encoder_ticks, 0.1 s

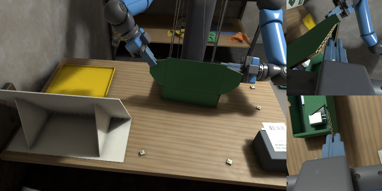R joints 8 34 69 36 -106 -88, 620 -164 190, -2 58 -82, 100 0 -3, 2. L joints 11 30 36 94 -96 -65, 588 91 189, 13 -99 11, -66 0 75, 2. Torso joints 758. Base. Camera 1292 -43 683, -69 -16 -70, -22 97 0
2139,2432,2830,2460,841,1044,2,2176,2391,2456,3122,952,1312,2,758,0,0,2048

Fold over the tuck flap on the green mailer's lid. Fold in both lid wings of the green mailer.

2140,2432,2830,2461,837,1045,0,2180,2338,2578,3115,971,1502,38,758,0,0,2048
